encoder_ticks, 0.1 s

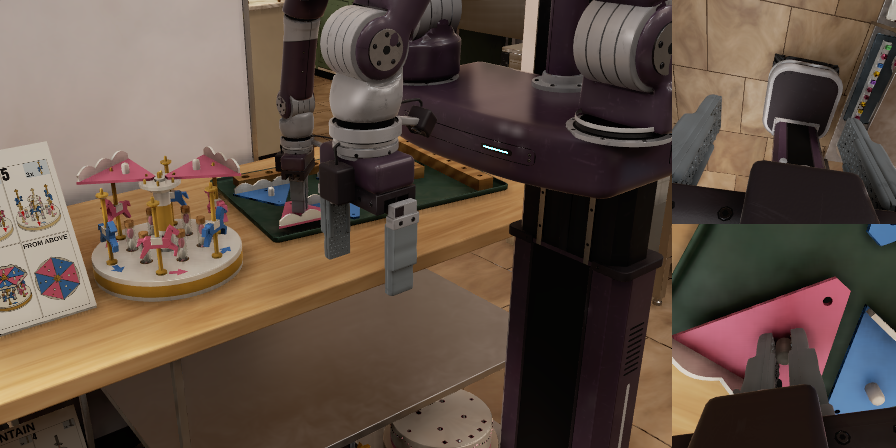R joints 91 58 39 72 1 12 -44, 55 -569 840, 0 0 -100, -74 -68 0, 13. L joints -3 17 30 95 0 38 3, 439 167 1107, 0 0 -100, 0 -100 0, 94. Torso joints 866. Base. Camera 881 745 1466, -53 -75 -40, -81 58 -2
3083,2705,2488,2862,2058,2184,1545,13,2014,2241,2391,3130,2047,2479,2083,94,866,0,0,2048

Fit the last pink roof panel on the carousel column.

3082,2604,2493,2933,2056,2211,1546,7,2014,2241,2391,3130,2048,2478,2082,94,866,0,0,2048
